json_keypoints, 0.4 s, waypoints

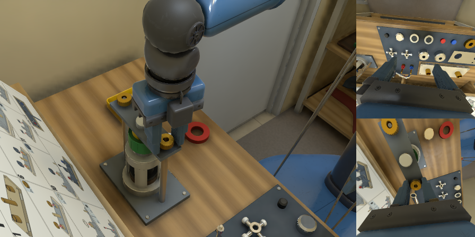R 680 -47 200, 0 0 -100, -100 8 0, 33. L 467 221 184, 28 0 -96, 0 100 0, 94. Base. Camera 916 297 703, -41 -54 -73, -84 54 6
{"right": {"points": [680.1, -48.1, 320.0, 707.1, -49.6, 200.1, 653.8, -45.4, 199.9]}, "left": {"points": [433.8, 221.2, 299.8, 467.0, 278.2, 184.5, 466.8, 164.2, 184.4]}, "base": [0.0, 0.0, 0.000]}

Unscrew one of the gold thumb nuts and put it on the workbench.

{"right": {"points": [679.9, -47.8, 319.9, 694.8, -69.5, 199.8, 664.4, -25.6, 200.0]}, "left": {"points": [434.2, 221.3, 299.6, 467.4, 278.3, 184.3, 467.1, 164.3, 184.2]}, "base": [0.0, 0.5, -0.001]}
